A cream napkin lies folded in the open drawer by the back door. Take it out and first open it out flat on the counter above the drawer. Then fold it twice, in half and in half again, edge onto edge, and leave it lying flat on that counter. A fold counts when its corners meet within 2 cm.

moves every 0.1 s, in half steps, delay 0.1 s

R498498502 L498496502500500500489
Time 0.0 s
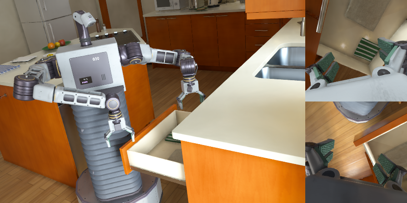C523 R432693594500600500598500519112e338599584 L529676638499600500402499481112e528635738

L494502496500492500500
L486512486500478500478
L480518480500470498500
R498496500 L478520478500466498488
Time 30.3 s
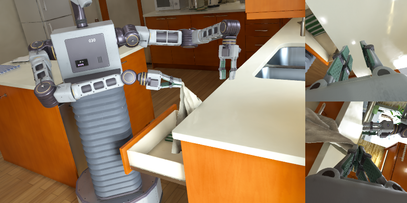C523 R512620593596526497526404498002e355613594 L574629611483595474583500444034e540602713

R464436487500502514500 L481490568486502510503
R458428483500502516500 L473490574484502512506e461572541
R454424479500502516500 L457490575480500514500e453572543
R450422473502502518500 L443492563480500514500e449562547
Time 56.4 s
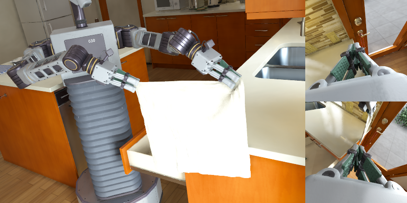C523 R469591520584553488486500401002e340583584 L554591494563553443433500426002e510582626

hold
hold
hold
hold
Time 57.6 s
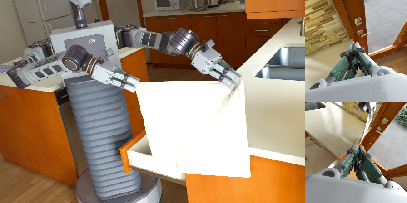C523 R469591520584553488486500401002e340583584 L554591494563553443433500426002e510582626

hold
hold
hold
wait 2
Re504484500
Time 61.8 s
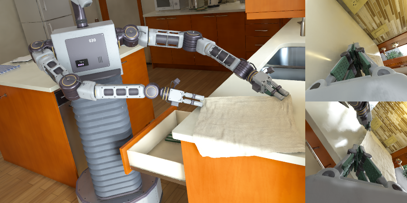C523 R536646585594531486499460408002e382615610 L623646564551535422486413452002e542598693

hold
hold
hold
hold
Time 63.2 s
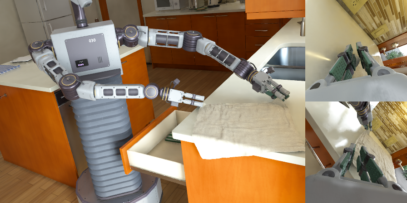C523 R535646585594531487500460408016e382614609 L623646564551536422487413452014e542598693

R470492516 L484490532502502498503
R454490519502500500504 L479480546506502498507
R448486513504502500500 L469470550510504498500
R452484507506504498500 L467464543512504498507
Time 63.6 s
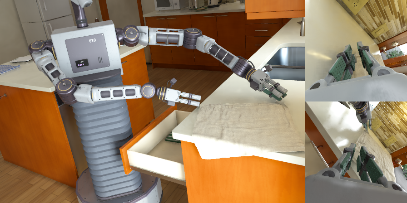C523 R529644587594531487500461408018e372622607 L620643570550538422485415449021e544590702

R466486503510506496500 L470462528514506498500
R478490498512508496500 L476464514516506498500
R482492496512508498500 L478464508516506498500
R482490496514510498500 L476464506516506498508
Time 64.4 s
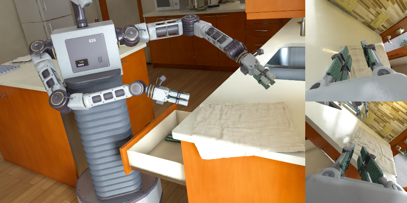C523 R516640584593530479483483403020e363635612 L608628573545556430475433430043e544579705

R470484484522516494500e492522518 L435500437532510496500e499584422
R474488484520514496500e494520518 L437510429530510496507
R484490492512508498500 L433510423530512496500
L429512425530512496506
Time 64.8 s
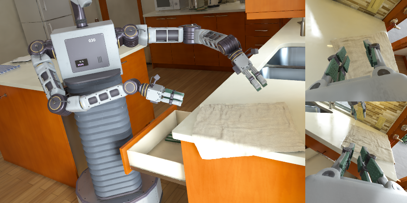C523 R511637581591531474473500404020e360639615 L594628559541570441466452419057e543595687

L431512427530510494500
L429512425530510494507
L429512425530510494500
L431512425528510496507
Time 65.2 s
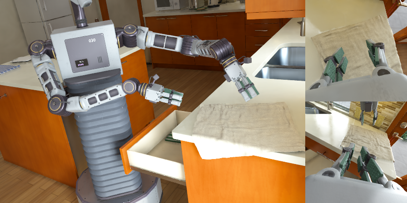C523 R510637580591531474472500404020e360640615 L580631542539580455457473414070e535602663

L431510425528512496500
L435510431528510494504
L441508441524508494500
L453506453518508496500
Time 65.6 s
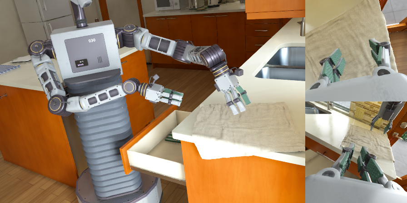C523 R510637580591531474472500404020e360640615 L566634526539587470449493414080e521598639

L472502474512504498500
L488498494
hold
hold
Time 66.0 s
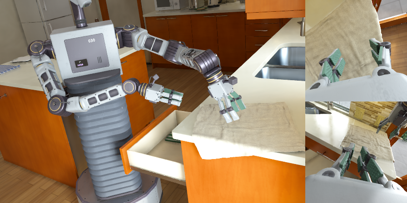C523 R510637580591531474472500404020e360640615 L561635520540588476447501415080e515596633

L498518504
L496540502
R496496500 L496548502
L498542504
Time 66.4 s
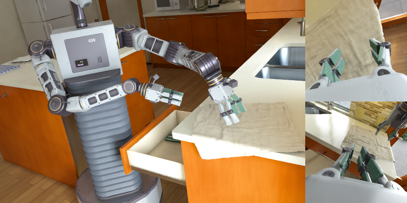C523 R510637580591531474472500404020e360640615 L561641520540588476447500415080e515599633

L498530504
L498522504
L496516502
L496516504
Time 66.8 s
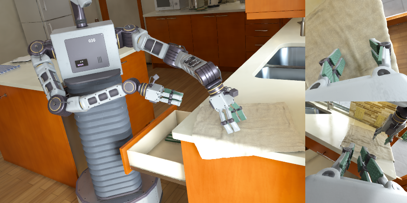C523 R510637580591531474473500404020e360640615 L561649520540588476447500415080e514601633

L496508504e494496494
hold
hold
hold
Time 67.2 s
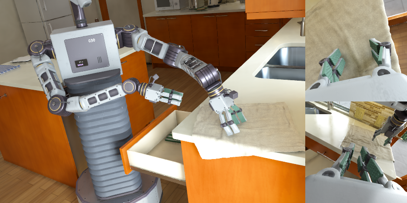C523 R510637581591531474473500404020e360640615 L561650520540588475447500415081e514601633

L496504524500506500497
L495502546500512500496
L497502562500514500500
L495502564500516500500
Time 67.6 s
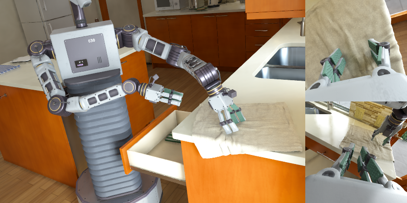C523 R510637580591531474473500404020e360640615 L560650526538588473443500418077e523605644

L493502564502516500500
L493502564502516500500
L493502560502516500500
L495502556502514500500e531490558
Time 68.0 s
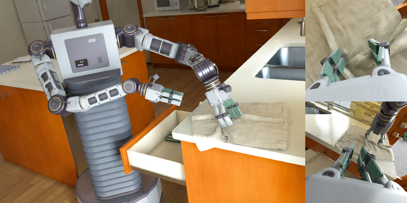C523 R510637581591531474473500404020e360640615 L559650539535588468433499425077e532607660

L495502540502510500500e519492536
hold
hold
hold
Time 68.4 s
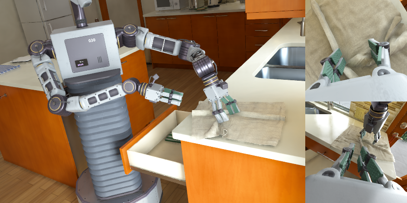C523 R510637581591531474473500404020e360639615 L559650545533588466429500429077e535605666

hold
hold
hold
L498472502
L496446508500500500496
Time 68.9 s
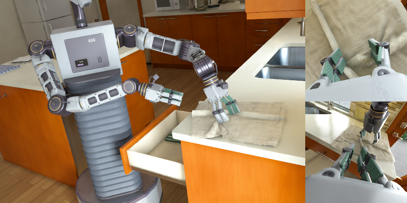C523 R510637581591531474473500404020e360639615 L559650545533588467429500429077e535605666

L490432528502494504500
L483442554506490508490
L477464580510484512500
L472488600512480516488
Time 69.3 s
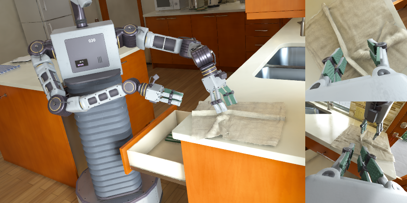C523 R510637580591531474473500404020e360639615 L557638553531590471433499426063e538601672

L470498606514480518500
L472500604514480518488e519472562
L472504602514478518500e517466562
L473514592512480516500
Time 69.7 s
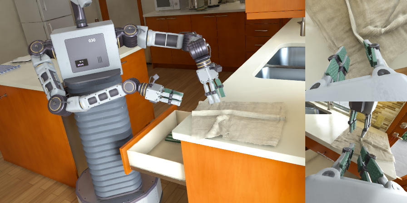C523 R510637580591531474473500404020e360640615 L551638575523596483445499416043e543594687

L481532560508488510500
L490548526
L496546508
L498532504
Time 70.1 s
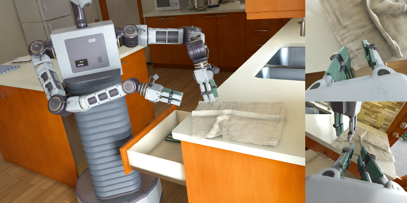C523 R510637581591531474473500404020e360640615 L548646585519598489451500413044e544592693

L498516502
L498506504
L508500514500504500500
L518498524500506500500
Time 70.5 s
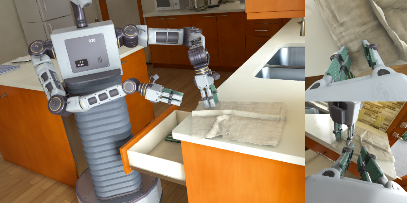C523 R510637581591531474473500404020e360640615 L548650586518598490451500413044e544592694

L529498534500508500500
L535496539500510500500
L537496543500510500500
L537496543500510500500
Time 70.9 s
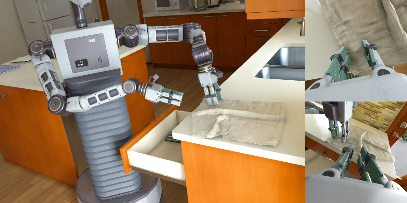C523 R510637580591531474473500404020e360640615 L555650593518598489446500416044e544584702

L535496541500510500500
L531496538500510500500
L518496524
hold
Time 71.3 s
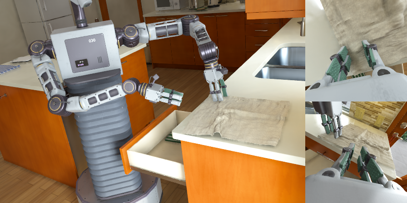C523 R510637580591531474473500404020e360640615 L563650601516598488440500420044e544576708

hold
hold
hold
hold
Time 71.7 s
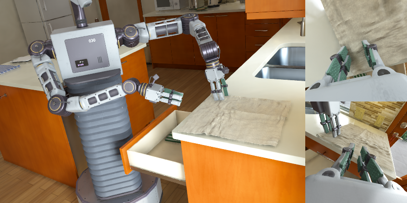C523 R510637580591531474473500404020e360640615 L563650601516598488440500420044e544576708

L498496500
hold
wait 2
L498466502
L500438498500500498497
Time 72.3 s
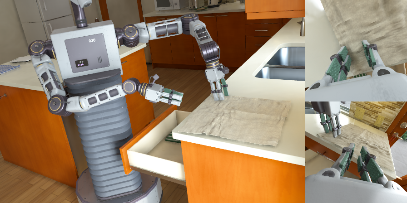C523 R510637580591531474473500404020e360640615 L563650601516598488440500420044e544576708

L512430478496500494497
L525442450494498492496
L541466425492496488500
R500498500 L551490409490496484496
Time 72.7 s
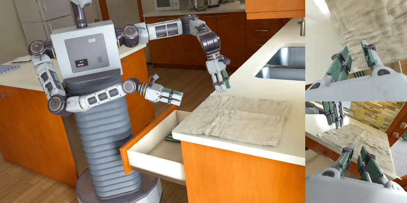C523 R510637581591531474472500404020e360640615 L568637593521597484441500420038e544584701

R510498500502502502500 L553500405488496482500
R518498500502504502500 L553498403488494480497e485560406
R520496498500504502500 L553496403488494480500e479546406
R520498498500504504500 L553494403488496480496
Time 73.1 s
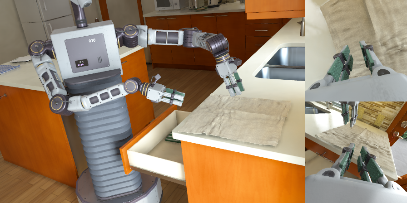C523 R513638580591532473471500404020e364638616 L580637572533592478443501417030e542597681

R522498496500504504500 L553498405488496480500
R522498496502504504500 L553498403486496480497
R520498496502504504500 L549498411488496480500
R518498498500504502500e526476496 L543496419488496482500
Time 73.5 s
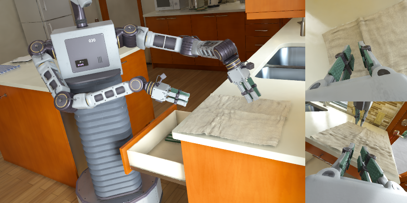C523 R519638579589536470468500405020e371635617 L591637551544585472446500416023e534601661

R512496500e516472484 L531496442490496486500
R502496500500502502500e504470474 L514494474
Re498468468
R496496502500500500500e495464466
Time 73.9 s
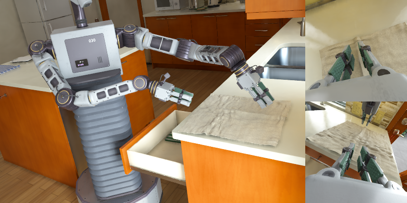C523 R521638578588537469466500406020e371630613 L597637540551580469448500415023e530600653

Re498460468
Re500460470
Re500460472 L496498502
Re502458474
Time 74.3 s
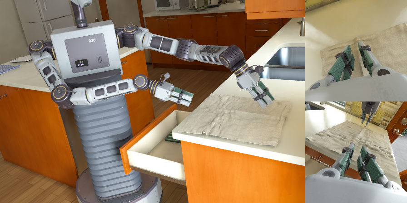C523 R521638578588536469466500406020e370623606 L597637541551580469448500415023e530601653

Re502456476
R496496502e504456478
R498498502e508458482 L500496500500500498497
R506496500500502502500e518462492 L510496480498500494500
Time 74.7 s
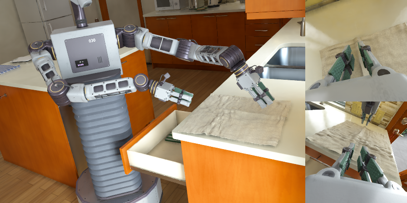C523 R521638578588536469466500406020e369614601 L597637541551580468448500415023e530600653

R516498498e530472504 L519496460494498492500
R522498496502504504500e536476511 L516494468
R522500496502504504500
R522496498502504504500 L498494502
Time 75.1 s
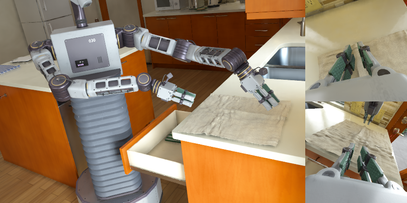C523 R525639577586539467464500407020e375610602 L601637534555577467449500414020e526598645

R520498500502504504500
R512496500
hold
hold
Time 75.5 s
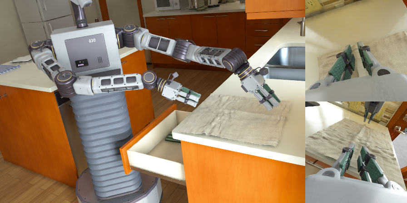C523 R530639576585541466462500407020e380608605 L601637534555577467449500414020e526598645

hold
hold
hold
L496494506
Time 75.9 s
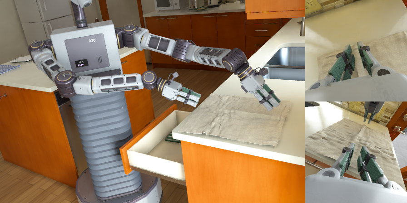C523 R529639576585541466462500407020e380608605 L601637534555577467449500414020e526598645

L496494508
hold
hold
hold
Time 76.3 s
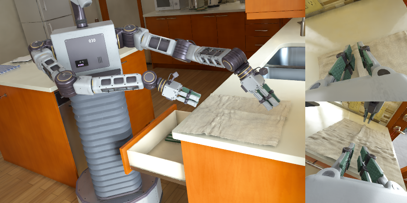C523 R529639576585541466462500407020e380608605 L601637535555577467449500414020e526599646

R504514500 L494518498
R510528498 L494540496
R510530498 L494544496
R504522500 L494530500
